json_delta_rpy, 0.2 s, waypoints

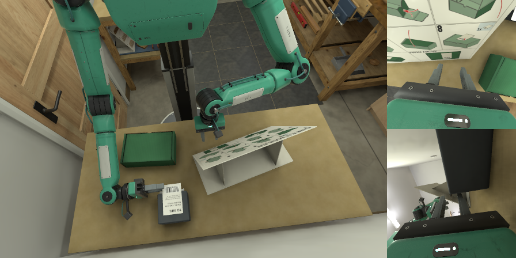R 558 -126 75, 2 100 0, 0 0 -100, 30. L 396 98 139, 17 0 -99, -1 -100 0, 44. Base. Camera 732 31 876, -46 1 -89, 13 99 -6

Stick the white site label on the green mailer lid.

{"right": {"position": {"x": -0.2, "y": 2.8, "z": -0.3}, "rotation": {"roll": -0.4, "pitch": 0.2, "yaw": 0.0}, "grip": 0.00}, "left": {"position": {"x": 0.6, "y": -0.4, "z": -0.2}, "rotation": {"roll": -0.5, "pitch": 0.0, "yaw": -0.5}}, "base": {"forward": 0.8, "left": -0.3, "turn_left": 0.0}}
